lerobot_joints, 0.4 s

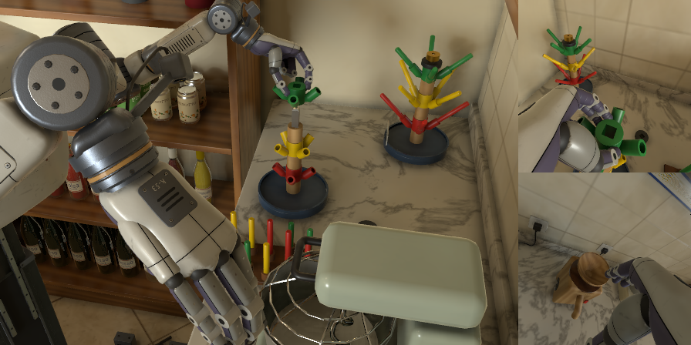R joints 102 22 -63 82 -116 102 -129, 620 -86 555, 0 0 -100, 100 0 0, 96, tips 15 -12 123, 21 106 124, 4 106 125, -13 107 122, -28 104 102. L joints -42 34 79 121 67 -73 48, 286 613 323, 56 -28 -78, -45 -89 0, 34, tips 15 -22 124, 24 -71 125, 6 -70 125, -10 -42 56, -22 -42 51. Torso joints 879. Base. Camera 859 -326 969, -45 63 -63, 82 58 -1
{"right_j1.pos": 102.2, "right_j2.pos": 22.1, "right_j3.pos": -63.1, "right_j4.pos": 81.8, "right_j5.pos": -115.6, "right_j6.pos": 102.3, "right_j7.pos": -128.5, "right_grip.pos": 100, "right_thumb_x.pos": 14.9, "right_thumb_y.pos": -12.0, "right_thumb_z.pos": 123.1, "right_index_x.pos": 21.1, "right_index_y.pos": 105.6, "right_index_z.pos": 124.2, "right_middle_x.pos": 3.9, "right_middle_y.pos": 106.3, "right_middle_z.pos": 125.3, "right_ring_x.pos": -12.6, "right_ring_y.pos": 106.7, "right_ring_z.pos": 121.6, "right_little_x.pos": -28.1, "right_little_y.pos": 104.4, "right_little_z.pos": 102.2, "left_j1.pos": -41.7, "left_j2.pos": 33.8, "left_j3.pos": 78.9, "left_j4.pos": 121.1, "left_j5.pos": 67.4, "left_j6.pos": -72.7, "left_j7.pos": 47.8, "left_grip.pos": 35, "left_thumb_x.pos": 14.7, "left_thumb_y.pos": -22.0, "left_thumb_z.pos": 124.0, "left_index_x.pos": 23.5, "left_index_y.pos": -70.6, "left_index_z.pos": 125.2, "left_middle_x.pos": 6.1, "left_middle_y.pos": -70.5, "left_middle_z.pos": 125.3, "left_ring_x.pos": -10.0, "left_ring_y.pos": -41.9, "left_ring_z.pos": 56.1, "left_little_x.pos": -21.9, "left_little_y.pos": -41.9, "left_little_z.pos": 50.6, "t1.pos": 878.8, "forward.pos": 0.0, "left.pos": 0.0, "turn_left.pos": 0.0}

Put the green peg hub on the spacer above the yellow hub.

{"right_j1.pos": 102.1, "right_j2.pos": 22.1, "right_j3.pos": -63.1, "right_j4.pos": 81.9, "right_j5.pos": -115.7, "right_j6.pos": 102.2, "right_j7.pos": -128.5, "right_grip.pos": 100, "right_thumb_x.pos": 14.9, "right_thumb_y.pos": -12.0, "right_thumb_z.pos": 123.1, "right_index_x.pos": 21.1, "right_index_y.pos": 105.6, "right_index_z.pos": 124.3, "right_middle_x.pos": 3.9, "right_middle_y.pos": 106.3, "right_middle_z.pos": 125.3, "right_ring_x.pos": -12.6, "right_ring_y.pos": 106.7, "right_ring_z.pos": 121.6, "right_little_x.pos": -28.1, "right_little_y.pos": 104.3, "right_little_z.pos": 102.2, "left_j1.pos": -41.7, "left_j2.pos": 30.8, "left_j3.pos": 74.7, "left_j4.pos": 120.3, "left_j5.pos": 65.0, "left_j6.pos": -68.3, "left_j7.pos": 45.7, "left_grip.pos": 20, "left_thumb_x.pos": 16.0, "left_thumb_y.pos": -39.2, "left_thumb_z.pos": 120.0, "left_index_x.pos": 22.5, "left_index_y.pos": -61.3, "left_index_z.pos": 123.3, "left_middle_x.pos": 5.8, "left_middle_y.pos": -62.2, "left_middle_z.pos": 122.1, "left_ring_x.pos": -10.5, "left_ring_y.pos": -41.4, "left_ring_z.pos": 56.7, "left_little_x.pos": -21.6, "left_little_y.pos": -41.9, "left_little_z.pos": 50.5, "t1.pos": 879.6, "forward.pos": 0.0, "left.pos": -0.1, "turn_left.pos": 0.0}
